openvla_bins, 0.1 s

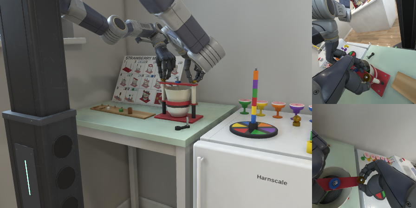R 168 -109 1245, 4 97 23, 91 -13 39, 17, tips 14 29 124, 26 62 125, 7 60 125, -10 43 56, -22 42 51. L 35 -131 1328, 3 97 22, -41 -19 89, 35, tips 14 -21 124, 24 -71 125, 6 -72 125, -10 -40 66, -21 -39 60. Base. Camera 1218, -3 -97 -23

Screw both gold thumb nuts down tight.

128 128 128 128 128 128 1 128 128 128 128 128 128 128 128 128 128 128 128 128 128 128 128 125 127 128 128 128 92 128 128 128 128 128 128 128 128 128 128 128 128 128 128 128 128 128 128
